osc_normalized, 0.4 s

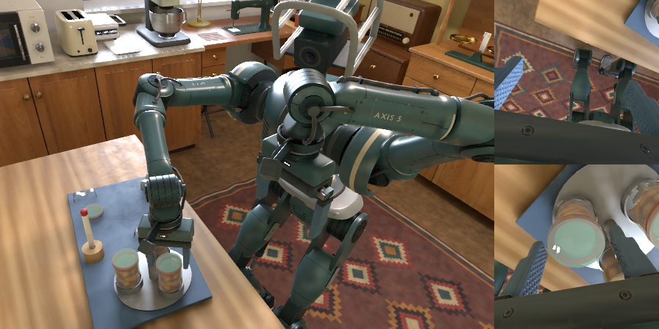R 495 11 114, 0 0 -100, 70 -71 0, 68. L 398 242 385, 0 0 -100, 0 -100 0, 110. Base. Camera 798 526 818, -58 -57 -58, -73 68 7

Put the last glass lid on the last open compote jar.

[0.013, -0.212, 0.214, 0.000, 0.000, 0.000, -0.44, 0.000, 0.000, 0.000, 0.000, 0.000, 0.000, -1.00, 0.000, 0.000, 0.000]
